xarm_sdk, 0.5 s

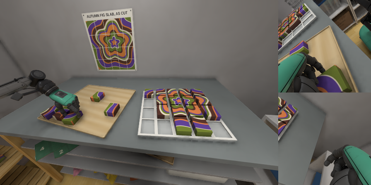R 450 -380 226, 0 1 -100, 100 0 0, 40, tips 15 9 124, 15 84 125, 6 44 74, -9 40 66, -21 39 60. L 433 492 37, -1 0 -100, -15 99 0, 40, tips 15 -9 124, 15 -85 125, 6 -43 75, -10 -40 66, -21 -39 60. Base. Head 18 21. Camera 179 29 392, 80 29 -53, 30 -95 -6
right.set_servo_cartesian([450.2, -379.6, 225.6, 179.9, -0.3, 89.8])
right.set_gripper_position(354)
right.move_thumb(15.2, 8.8, 124.5)
right.move_index(14.7, 84.2, 125.3)
right.move_middle(6.2, 43.5, 74.1)
right.move_ring(-9.5, 40.4, 65.9)
right.move_little(-21.3, 39.3, 59.5)
left.set_servo_cartesian([433.5, 492.0, 36.7, 179.8, -0.4, -171.6])
left.set_gripper_position(356)
left.move_thumb(15.0, -8.8, 124.4)
left.move_index(15.0, -84.6, 125.4)
left.move_middle(6.5, -43.4, 74.5)
left.move_ring(-9.6, -39.9, 66.2)
left.move_little(-21.2, -38.9, 59.7)
base.move(0.0, 0.0, 0.0)
head.move(18.0, 21.0)

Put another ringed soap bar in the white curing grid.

right.set_gripper_position(350)
right.move_thumb(15.2, 9.1, 124.5)
right.move_index(14.7, 84.1, 125.3)
right.move_middle(6.2, 43.5, 74.4)
right.move_ring(-9.5, 40.4, 65.4)
right.move_little(-21.2, 39.3, 59.6)
left.set_servo_cartesian([433.6, 492.1, 38.5, 179.8, -0.4, -171.6])
left.set_gripper_position(160)
left.move_thumb(15.6, -27.7, 122.3)
left.move_index(16.0, -65.3, 123.3)
left.move_middle(6.5, -43.5, 70.5)
left.move_ring(-9.6, -40.2, 62.4)
left.move_little(-20.2, -38.9, 56.3)
